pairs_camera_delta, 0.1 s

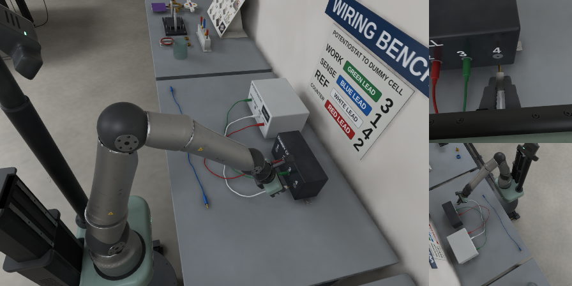R 228 149 878, 56 44 70, 22 74 -64, 11. Base. Camera 796, 7 -67 -74

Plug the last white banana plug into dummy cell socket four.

position x=+5 y=-1 z=+0 rotation rx=+0.0 ry=-0.3 rz=-0.4 grip=-11 | base forward=+0 left=+0 turn_left=+0.0
